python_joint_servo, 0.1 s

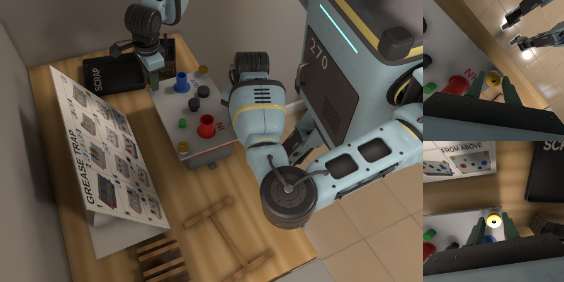R joints 90 38 -84 89 82 -90 -145, 508 -216 987, 0 0 -100, 27 -96 0, 37. L joints 85 15 -85 117 77 -98 145, 301 1 988, 0 0 -100, -70 72 0, 39. Torso joints 506. Base. Camera 559 524 1705, -19 -55 -81, -96 26 5
right.servo_j([1.573, 0.668, -1.462, 1.558, 1.431, -1.565, -2.528])
right.gripper.move(0.037)
left.servo_j([1.475, 0.255, -1.481, 2.051, 1.341, -1.704, 2.537])
left.gripper.move(0.039)
torso.move(0.506)
base.move(0.000, 0.000, 0.000)

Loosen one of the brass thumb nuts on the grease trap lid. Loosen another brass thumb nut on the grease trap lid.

right.servo_j([1.568, 0.669, -1.455, 1.559, 1.427, -1.568, -2.066])
left.servo_j([1.504, 0.256, -1.511, 2.048, 1.358, -1.673, 2.081])
left.gripper.move(0.044)
